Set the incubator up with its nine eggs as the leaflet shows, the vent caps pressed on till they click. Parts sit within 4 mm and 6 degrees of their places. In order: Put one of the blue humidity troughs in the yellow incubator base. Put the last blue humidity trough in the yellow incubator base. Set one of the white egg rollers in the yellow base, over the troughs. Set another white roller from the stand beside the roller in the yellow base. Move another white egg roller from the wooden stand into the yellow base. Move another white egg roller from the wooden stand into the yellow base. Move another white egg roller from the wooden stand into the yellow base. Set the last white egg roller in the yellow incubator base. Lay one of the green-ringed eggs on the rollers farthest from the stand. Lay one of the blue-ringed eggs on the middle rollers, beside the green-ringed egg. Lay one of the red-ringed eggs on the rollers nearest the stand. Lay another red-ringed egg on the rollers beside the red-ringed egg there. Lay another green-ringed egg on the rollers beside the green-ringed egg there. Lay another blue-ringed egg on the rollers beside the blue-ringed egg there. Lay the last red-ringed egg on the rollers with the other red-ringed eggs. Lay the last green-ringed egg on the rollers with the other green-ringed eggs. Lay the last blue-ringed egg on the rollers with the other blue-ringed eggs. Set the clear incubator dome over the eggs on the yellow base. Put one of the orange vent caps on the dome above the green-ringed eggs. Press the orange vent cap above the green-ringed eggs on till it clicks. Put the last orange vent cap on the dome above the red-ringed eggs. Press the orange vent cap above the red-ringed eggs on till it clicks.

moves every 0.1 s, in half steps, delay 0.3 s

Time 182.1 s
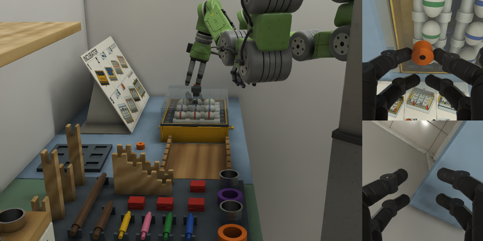C520 R564608651500600500412500453035t518475647i518525647m482525646r482474647e603560586 L510597609476597502492500400022t519518647i518481646m482489644r482512644e541552534

Lt500502500i500498500m500498500r500502500
Lt500503500i500497500m500497500r500503500
Lt500505500i500495500m500490502r500510502
Li500497500m500489502r500511502
Lt500502499i500499500m500490502r500510502
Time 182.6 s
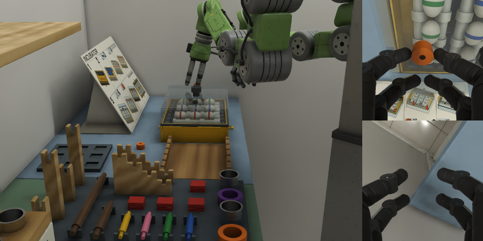C520 R564608651500600500412500453035t518475647i518525647m482525646r482474647e603560586 L510596609476597502492500400026t519520647i518479647m482490643r482510644e541552534

Lm500493502
L501494498r500504501
L501488498
L499482498
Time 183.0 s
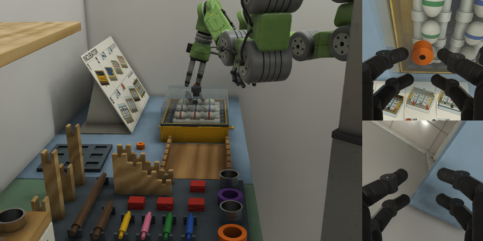C520 R564608651500600500412500453035t518475647i518525647m482525646r482474647e603560586 L510596609476597502492500400034t519525647i518475647m482480645r482521646e541552534

L499480498
L499484498
hold
hold
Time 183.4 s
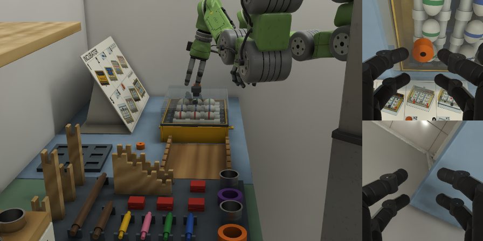C520 R564608651500600500412500453035t518475647i518525647m482525646r482474647e603560586 L510595609476597502492500400034t519525646i518475647m482476647r482524646e541551534

hold
Lt500496500i500505500m500505500r500495500
hold
Lt500496500i500505500m500505500r500495500
Lt500496500i500505500m500505500r500495500
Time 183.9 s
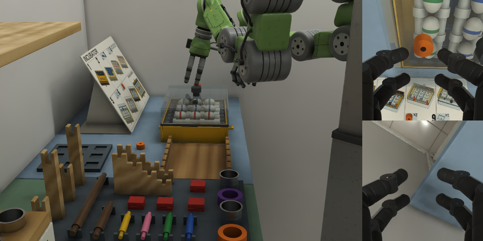C520 R564608651500600500412500453035t518475647i518525647m482525646r482474647e603560586 L510593610476597502492500400033t519525646i518475647m482476647r482524646e541550534

Lt500496500i500505500m500505500r500495500
Lt500496500i500505500m500505500r500495500
Lt500496501i500505500m500505500r500495500
Lt500496501i500505500m500505500r500495500
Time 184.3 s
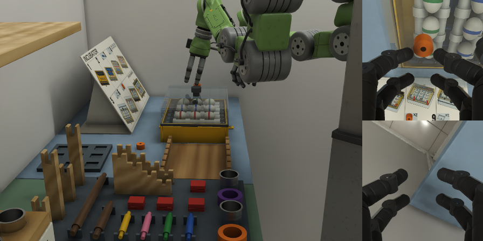C520 R564608651500600500412500453035t518475647i518525647m482525646r482474647e603560586 L510593610476597502492500400021t519519646i518482647m482482647r482518647e541550534

Lt500496500i500505500m500504500r500495500
Lt500497500i500501500m500501500r500499500
Lt500497498i500506497m500505498r500496498
Lt500495498i500509496m500507497r500493497
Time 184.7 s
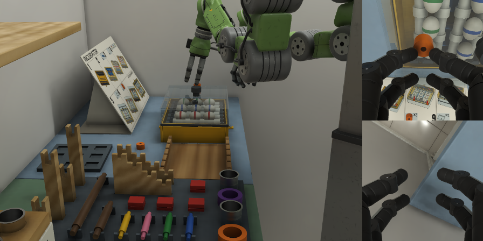C520 R564608651500600500412500453035t518475647i518525647m482525646r482474647e603560586 L510593610476597502492500400012t519514647i518487647m482488647r482512647e541550534

Lt500496498m500507497
Lt500498499r500496498
hold
hold
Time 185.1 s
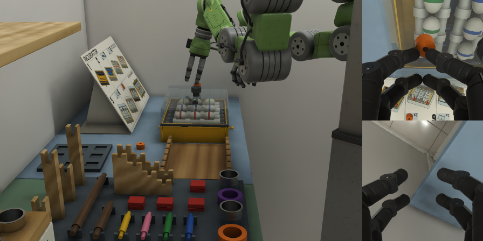C520 R564608651500600500412500453035t518475647i518525647m482525646r482474647e603560586 L510593610476597502492500400005t519509645i518489646m482493645r482507645e541550534

hold
hold
hold
hold
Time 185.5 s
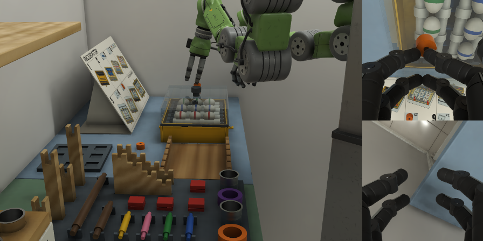C520 R564608651500600500412500453035t518475647i518525647m482525646r482474647e603560586 L510593610476597502492500400003t519508644i518490646m482494645r482507644e541550535

hold
hold
hold
hold
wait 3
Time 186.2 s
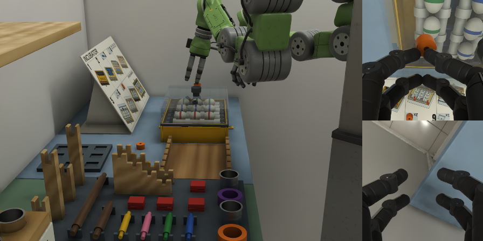C520 R564608651500600500412500453035t518475647i518525647m482525646r482474647e603560586 L510592610476597502492501400002t519508644i518490646m482494645r482507644e540550534

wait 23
L500504494
L500510494
L500516494
L500522494
L500526494t500500501i500508497m500504498r500496499
L498532493t500500501i500509497m500505498r500495498
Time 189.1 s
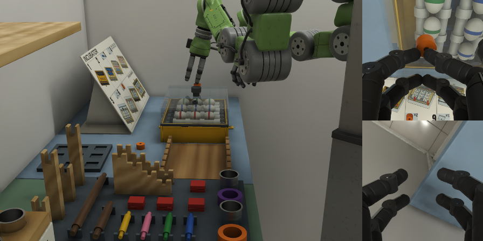C520 R564608651500600500412500453035t518475647i518525647m482525646r482474647e603560586 L510593610476597503492501400003t519508644i518489646m482494645r482507644e541550534

L498534493i500511496m500506497r500494497
L498538493t500499500i500512495m500508496r500493496
L498540493t500498500i500513495m500509496r500492496
L498542493t500497500i500514494m500510495r500491496
